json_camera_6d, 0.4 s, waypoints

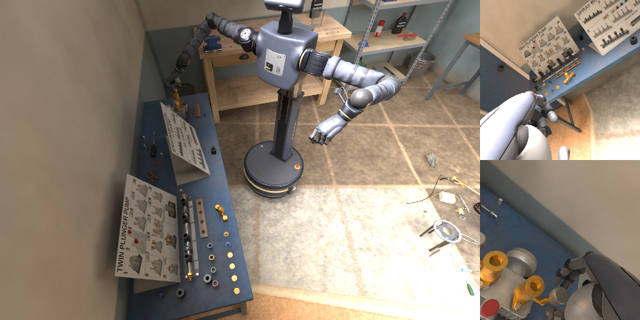R -444 -486 1576, 4 62 78, -98 17 -9, 31, tips 15 24 124, 24 70 125, 6 70 126, -10 40 66, -21 39 59. L 338 -76 960, 3 63 77, 94 -29 20, 23, tips 17 -21 106, 16 -73 108, 6 -44 74, -10 -40 66, -21 -39 60. Base. Camera 1860, -4 -63 -77
{"right": {"position": [-0.444, -0.486, 1.576], "rotation": [0.188, 0.762, -0.620, -0.981, 0.171, -0.087], "gripper": 0.031, "thumb": [0.015, 0.024, 0.124], "index": [0.024, 0.070, 0.125], "middle": [0.006, 0.070, 0.126], "ring": [-0.010, 0.040, 0.066], "little": [-0.021, 0.039, 0.059]}, "left": {"position": [0.338, -0.076, 0.960], "rotation": [-0.346, -0.719, 0.604, 0.938, -0.286, 0.197], "gripper": 0.023, "thumb": [0.017, -0.021, 0.106], "index": [0.016, -0.073, 0.108], "middle": [0.006, -0.044, 0.074], "ring": [-0.010, -0.040, 0.066], "little": [-0.021, -0.039, 0.060]}, "base": [0.000, 0.000, 0.000]}

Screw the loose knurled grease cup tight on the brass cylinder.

{"right": {"position": [-0.445, -0.486, 1.578], "rotation": [0.634, 0.584, -0.507, -0.772, 0.508, -0.381], "gripper": 0.031, "thumb": [0.015, 0.024, 0.124], "index": [0.024, 0.070, 0.125], "middle": [0.006, 0.071, 0.126], "ring": [-0.010, 0.040, 0.066], "little": [-0.021, 0.039, 0.059]}, "left": {"position": [0.338, -0.076, 0.960], "rotation": [-0.346, -0.718, 0.604, 0.938, -0.286, 0.197], "gripper": 0.023, "thumb": [0.017, -0.021, 0.106], "index": [0.016, -0.073, 0.108], "middle": [0.006, -0.044, 0.074], "ring": [-0.010, -0.040, 0.066], "little": [-0.021, -0.039, 0.060]}, "base": [0.000, 0.000, 0.000]}
